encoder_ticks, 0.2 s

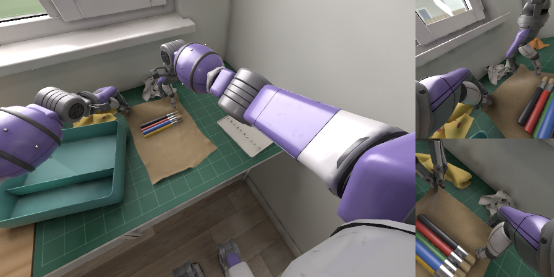R joints 89 6 -45 36 47 -67 2, 668 -79 29, -28 1 -96, 91 31 -26, 40, tips 15 19 125, 21 74 125, 4 74 125, -13 76 122. L joints 85 34 -70 79 50 -38 33, 659 89 68, 14 -23 -96, -93 30 -21, 0, tips 20 -42 126, 22 -54 127, 6 -41 122, -13 -47 122. Torso joints 430. Base. Head -23 56. Camera 152 -28 500, 51 -22 -83, -40 -92 0
3061,2116,1531,2454,2580,1289,2072,40,15,19,125,21,74,125,4,74,125,-13,76,122,3013,2438,1256,2944,2613,1614,2419,0,20,-42,126,22,-54,127,6,-41,122,-13,-47,122,430,0,0,2048,1782,2689

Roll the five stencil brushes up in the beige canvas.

3066,2116,1535,2438,2587,1291,2054,40,15,19,125,21,74,125,4,74,125,-13,76,121,3013,2438,1256,2944,2614,1614,2419,0,20,-82,106,19,-28,115,5,-38,120,-13,-47,122,430,0,0,2048,1782,2689
